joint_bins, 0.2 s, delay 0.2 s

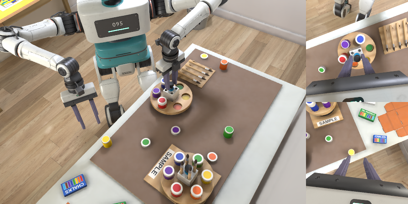R joints 121 42 -115 100 -83 69 -134, 547 -200 915, 33 5 -94, 17 -99 0, 52. L joints 126 40 -119 110 -66 79 89, 417 182 897, 0 1 -100, -48 88 1, 35. Torso joints 245. Base. Camera 1188 -25 1790, -61 9 -79, 22 97 -6

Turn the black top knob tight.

128 128 128 128 128 128 128 105 132 126 122 128 132 125 184 70 128 128 128 128
